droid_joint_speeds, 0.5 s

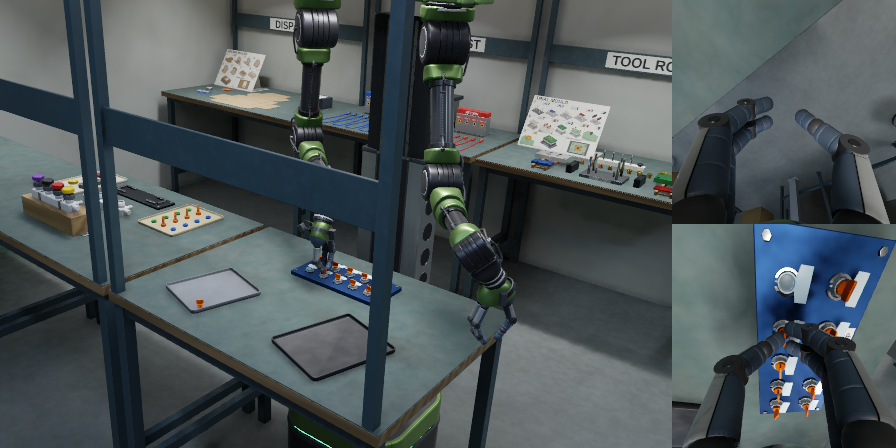R joints -52 -19 103 -25 -59 -127, 278 -10 870, -11 1 -99, -98 -16 10, 0, tips 0 -7 145, 12 9 147, -12 7 146. L joints 42 14 74 -40 -93 -83, 379 580 912, 0 0 -100, -75 66 0, 24, tips 0 21 145, 12 -20 147, -12 -20 146. Torso joints 800. Base. Camera 1707 1076 1727, -75 -55 -37, -60 80 4

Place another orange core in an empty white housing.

[0.01, 0.00, -0.01, 0.00, 0.01, 0.00, 1.00, 0.000, 0.000, 0.000, 0.000, 0.000, 0.000, 0.000, 0.000, 0.000, 0.00, 0.00, 0.00, 0.00, 0.00, 0.00, 0.81, 0.000, 0.000, 0.000, 0.000, 0.000, 0.000, 0.000, 0.000, 0.000, 0.000, 0.000, 0.000, 0.000]
